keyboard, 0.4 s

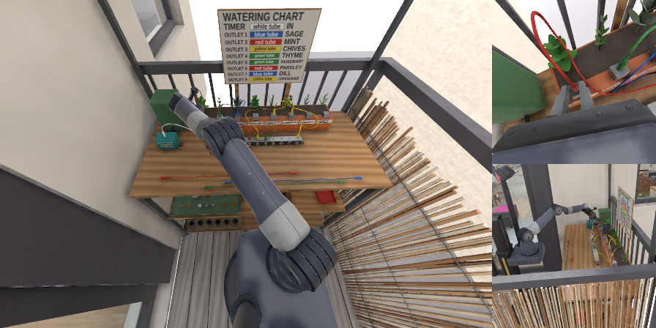R -247 553 732, 9 71 69, 99 0 -13, 21. Base. Camera 697, 0 81 58, 100 0 0

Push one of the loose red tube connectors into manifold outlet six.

> d16 r24 s44 k3 q3 l7 z5
